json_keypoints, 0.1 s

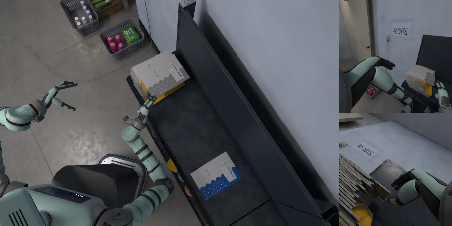R 551 -211 89, 88 -37 -31, 29 -12 95, 26, tips 13 20 105, 18 59 105, 3 58 105. L 438 72 282, 25 -75 -62, -97 -24 -10, 81, tips 13 10 103, 18 -89 104, 3 -89 105. Camera 296 -357 1182, 19 5 -98, 26 -97 0
{"right": {"points": [445.6, -167.0, 126.9, 544.2, -208.1, 67.7, 557.5, -213.6, 111.3], "thumb": [12.9, 20.2, 104.7], "index": [18.0, 58.9, 105.3], "middle": [3.5, 58.5, 105.2]}, "left": {"points": [408.8, 161.7, 356.2, 389.9, 60.3, 277.0, 487.1, 84.2, 286.9], "thumb": [12.7, 10.3, 103.3], "index": [17.8, -89.0, 104.3], "middle": [3.4, -89.5, 105.3]}}

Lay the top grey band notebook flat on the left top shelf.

{"right": {"points": [462.6, -155.3, 125.0, 559.9, -201.5, 68.6, 571.2, -206.8, 106.4], "thumb": [12.9, 24.7, 104.7], "index": [18.0, 54.9, 105.3], "middle": [3.5, 54.5, 105.2]}, "left": {"points": [408.3, 161.3, 356.4, 389.4, 59.9, 277.1, 486.6, 83.8, 287.2]}}
